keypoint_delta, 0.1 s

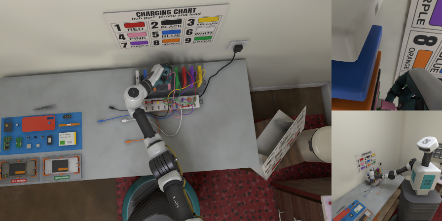R 21 1093 351, 86 51 9, 2 -21 98, 0, tips 14 36 105, 19 56 108, 7 45 62, -10 43 56, -22 42 51. Base. Camera 2091, -1 99 17, 100 1 0

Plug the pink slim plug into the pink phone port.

R497502499501499500501499500t507523485i505478483m500500500r500500501l500500500 B500500500
